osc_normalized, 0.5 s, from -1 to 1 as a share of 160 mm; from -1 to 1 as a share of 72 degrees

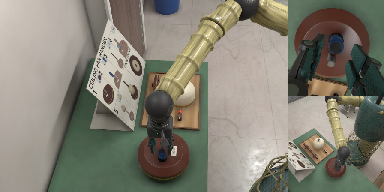R 560 432 157, 1 -1 -100, 89 46 1, 46. Camera 176 955 1181, 42 -50 -76, -82 -57 -8

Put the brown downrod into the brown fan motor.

[0.450, -0.584, -0.030, 0.026, -0.042, 0.000, 0.24]
